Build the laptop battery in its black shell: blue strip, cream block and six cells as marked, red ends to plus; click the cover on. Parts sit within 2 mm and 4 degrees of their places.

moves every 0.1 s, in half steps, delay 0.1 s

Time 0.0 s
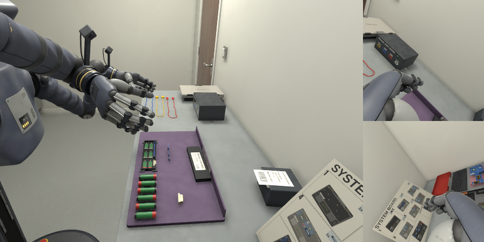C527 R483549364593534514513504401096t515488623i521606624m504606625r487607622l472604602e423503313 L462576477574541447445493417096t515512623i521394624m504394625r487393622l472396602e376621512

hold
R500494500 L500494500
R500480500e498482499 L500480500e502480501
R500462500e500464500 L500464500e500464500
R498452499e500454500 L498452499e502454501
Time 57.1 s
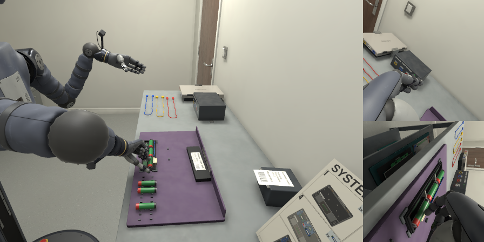C527 R472634419573569500489511599047t515504624i512589625m507544574r490540566l478540558e459552331 L446563510574541447445493417096t515512623i521394624m504394625r487393622l472396602e350609516

hold
Ri506500501
R505518497t501498500i507502501
R505508497i507503501l500499501
R505496497t500499500i508503501
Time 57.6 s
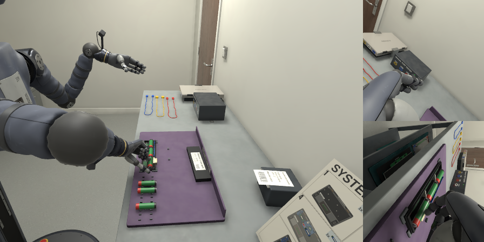C527 R472634419572569500489511599048t515503624i512589625m507544574r490540566l479540559e459552331 L446563510574541447445493417096t515512623i521394624m504394625r487393622l472396602e350609517

R502480499493504502500
R501470498496512501500i506501501
R502474494500530500500i501500500e505486522
R502486486504550501500i496499500e506514531
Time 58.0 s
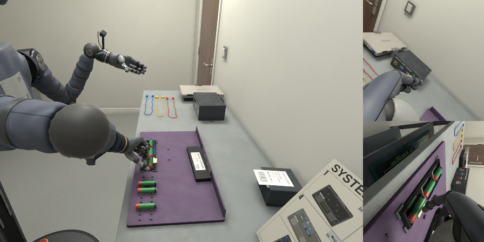C527 R472630418572570496493513599050t515503624i520592626m507544574r490540566l479539560e459548332 L447563510574541447445493417096t515512623i521394624m504394625r487393622l472396602e350609517

R503496480506570500500i495499499e506536549
R507500475507586498500e504550563
R509500473507596496500e502552571
R510500471505598495500e498550572
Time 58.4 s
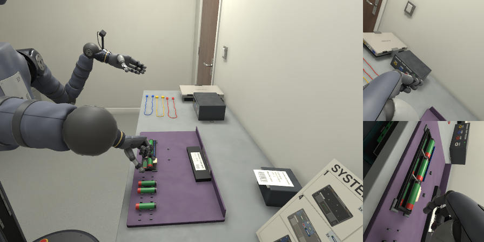C527 R473628413562571466540509591050t515503624i516591625m507544574r490540566l479539560e461554341 L446563510574541447445493417096t515512623i521394624m504394625r487393622l472396602e350609516

R510498471504598493500
R512498470504596491500
R511502472504586493500e489542543
R511504474502570494500e495500542
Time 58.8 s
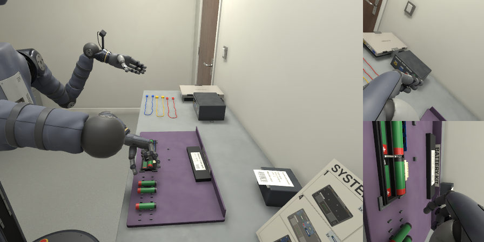C527 R473628405528571435591503542050t515503624i515591625m507544574r490540566l479539560e460565353 L446563510574541447445493417096t515512623i521394624m504394625r487393622l472396602e350609517

R507504483499548496500e500474539
R504504491499528496500e500480523
R501502496501512498500e499492510
hold
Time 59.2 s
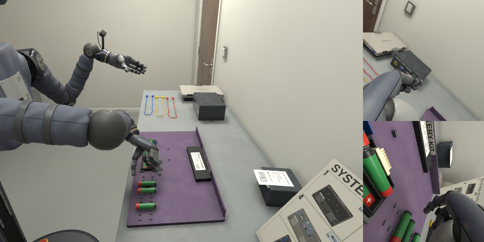C527 R474629401504571429600500505050t515503624i515591625m507544574r490540566l479539560e459564360 L446563510574541447445493417096t515512623i521394624m504394625r487393622l472396602e350609517

hold
hold
hold
R500508500500496500500
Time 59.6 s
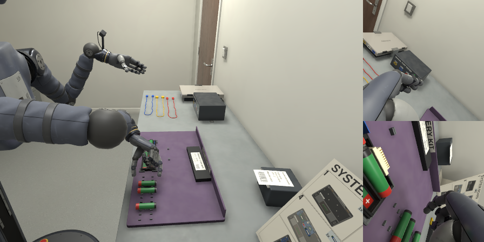C527 R474629401503571429600500504050t515503624i515591625m507544574r490540566l479539560e459563361 L446563510574541447445493417096t515512623i521394624m504394625r487393622l472396602e350609516

R501518498500492500500
R502530494500492500500
R502534494500492500500t500504500i499495500
R501530498t500511500i499494500
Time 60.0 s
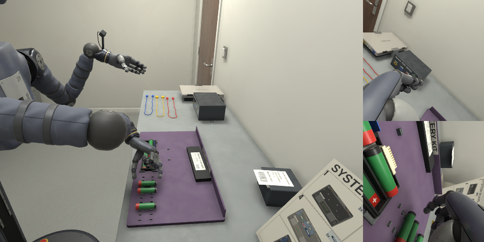C527 R474633401506571430600500508050t515503624i515591625m507544574r490540566l479539560e459565360 L446563510574541447445493417096t515512623i521394624m504394625r487393622l472396602e350609516

R502522501i500494500
R500512500t500504500i500494500
Rt502501500i501496500
Rt502508500i501489500m500500498r500500498l500501498
